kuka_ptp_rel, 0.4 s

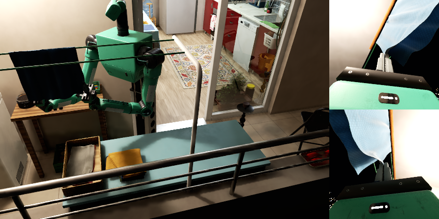R joints 21 8 -11 93 -8 46 -47, 650 -163 1315, 34 33 88, -64 -61 47, 2. L joints 1 -8 -35 109 18 53 -161, 467 28 1308, 38 16 91, 82 39 -42, 2. Torso joints 815. Base. Camera 1275 1076 2013, -69 -43 -58, -53 85 1

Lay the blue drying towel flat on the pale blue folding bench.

R: PTP_REL {A1 -4.48, A2 3.81, A3 0.94, A4 11.00, A5 -1.70, A6 -12.45, A7 0.38}
R: GRIP(2.7)
L: PTP_REL {A1 -4.56, A2 -0.39, A3 -2.22, A4 8.42, A5 6.61, A6 -10.39, A7 -1.56}
L: GRIP(1.4)
SET_torso({t1 -1.2})
